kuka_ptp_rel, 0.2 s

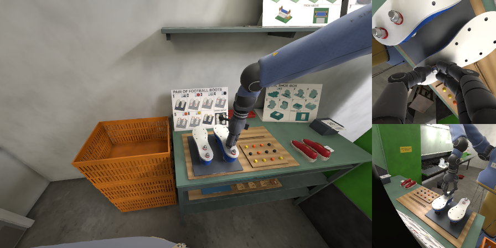R joints 131 15 -131 121 -47 21 -161, 626 -26 147, 0 0 -100, 99 -17 0, 9, tips 0 -17 177, 15 15 178, -15 15 179. Torso joints 663. Base. Camera 135 28 639, 72 29 -64, 37 -93 0

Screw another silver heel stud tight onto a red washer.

PTP_REL {A1 -2.62, A2 1.97, A3 3.75, A4 -0.39, A5 -4.52, A6 -0.64, A7 15.00}
GRIP(7.4)
SET_thumb({thumb_x 0.0, thumb_y -0.2, thumb_z -0.2})
SET_index({index_x 0.0, index_y -0.4, index_z 0.1})
SET_middle({middle_x 0.0, middle_y 0.4, middle_z -0.7})
SET_torso({t1 -1.3})
